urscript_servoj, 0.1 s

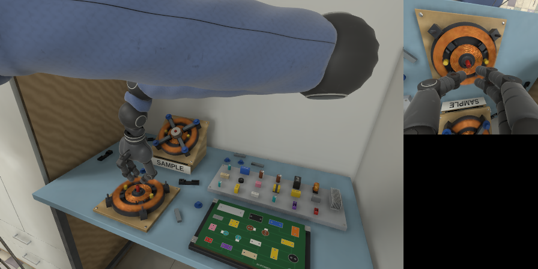R joints 85 47 -109 135 -62 -27 72, 523 -162 101, 15 23 -96, -16 97 20, 18, tips 0 -21 177, 15 19 178, -15 19 178. Torso joints 853. Base. Camera 87 -697 583, 76 48 -44, 54 -84 1
servoj([1.4756, 0.8183, -1.9061, 2.3511, -1.0860, -0.4638, 1.2602])
rq_move(225)
set_thumb([0.000, -0.021, 0.177])
set_index([0.015, 0.019, 0.178])
set_middle([-0.015, 0.019, 0.178])
set_torso([0.853])
set_base([0.000, 0.000, 0.0000])

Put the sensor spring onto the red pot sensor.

servoj([1.4897, 0.7314, -1.8931, 2.3102, -1.1399, -0.4561, 1.4185])
rq_move(206)
set_thumb([0.000, -0.027, 0.177])
set_index([0.015, 0.025, 0.178])
set_middle([-0.015, 0.025, 0.178])
set_base([0.000, 0.000, -0.0002])
